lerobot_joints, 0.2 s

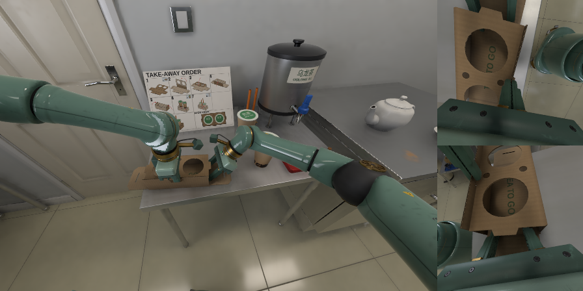R joints 83 7 -88 63 -87 69 -86, 515 104 17, -23 63 -74, 94 35 0, 48. L joints 121 43 -123 121 114 -79 19, 436 193 73, 2 1 -100, -97 -22 -2, 1. Torso joints 250. Base. Camera 185 12 488, 71 11 -69, 15 -99 0
{"right_j1.pos": 82.5, "right_j2.pos": 6.8, "right_j3.pos": -88.3, "right_j4.pos": 63.4, "right_j5.pos": -87.5, "right_j6.pos": 69.4, "right_j7.pos": -85.8, "right_grip.pos": 44, "left_j1.pos": 121.0, "left_j2.pos": 43.3, "left_j3.pos": -122.6, "left_j4.pos": 121.0, "left_j5.pos": 113.9, "left_j6.pos": -79.0, "left_j7.pos": 18.9, "left_grip.pos": 1, "t1.pos": 249.6, "forward.pos": 0.0, "left.pos": 0.0, "turn_left.pos": 0.0}

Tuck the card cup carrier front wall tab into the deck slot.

{"right_j1.pos": 82.5, "right_j2.pos": 6.8, "right_j3.pos": -88.7, "right_j4.pos": 63.2, "right_j5.pos": -87.9, "right_j6.pos": 69.3, "right_j7.pos": -85.7, "right_grip.pos": 44, "left_j1.pos": 121.2, "left_j2.pos": 43.5, "left_j3.pos": -122.5, "left_j4.pos": 121.6, "left_j5.pos": 114.2, "left_j6.pos": -78.9, "left_j7.pos": 19.1, "left_grip.pos": 0, "t1.pos": 249.4, "forward.pos": 0.0, "left.pos": 0.0, "turn_left.pos": 0.0}
